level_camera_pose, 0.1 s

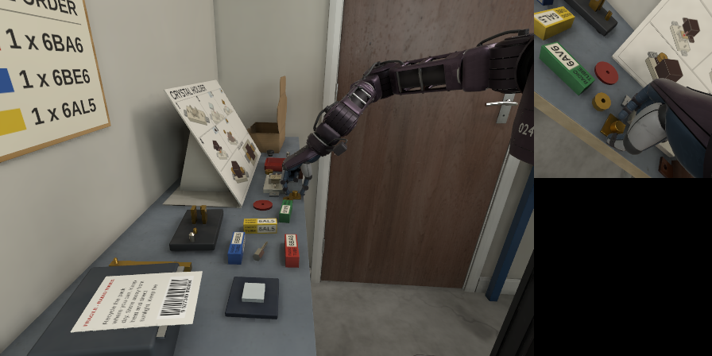R 69 293 643, 0 100 0, -100 0 8, 14, tips 12 21 105, 12 58 106, 6 37 56, -8 34 51, -18 34 45. Base. Camera 310, 0 37 93, 100 0 0
R517573411500600500400500508014t500500500i500500500m500500500r500500500l500500500 B500500500

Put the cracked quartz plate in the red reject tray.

R517572411500600500400500508014t500499500i500501500m500500505r499501504l501500503
